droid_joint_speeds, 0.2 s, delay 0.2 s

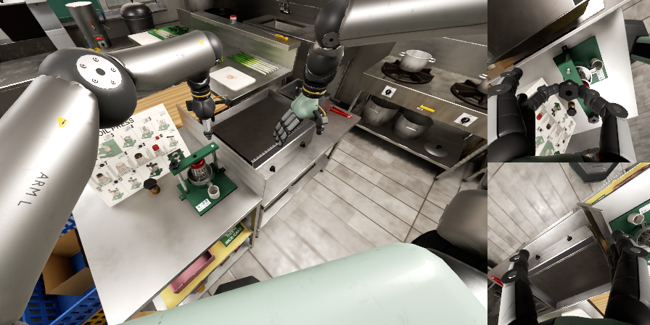R joints -41 138 42 107 -69 29 56, 514 -303 332, 0 0 -100, 0 100 0, 126, tips 0 -75 145, 23 74 147, 0 74 147, -23 74 147. L joints 108 -15 -132 39 -73 46 141, 662 -12 279, -1 1 -100, -100 5 1, 27, tips 0 24 145, 23 -77 145, 0 -21 146, -23 -78 145. Torso joints 856. Base. Camera 131 -21 727, 61 -15 -78, -24 -97 0

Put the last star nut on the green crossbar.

[0.00, 0.00, 0.00, 0.00, 0.00, 0.00, -0.01, 0.00, 0.000, 0.000, 0.000, 0.000, 0.000, 0.000, 0.000, 0.000, 0.000, 0.000, 0.000, 0.000, -0.03, 0.00, -0.03, 0.01, 0.06, 0.00, 0.04, 0.91, 0.000, 0.012, 0.004, 0.000, 0.000, 0.000, 0.000, -0.014, 0.015, 0.000, 0.000, 0.000, -0.002, 0.000, 0.000, 0.00]
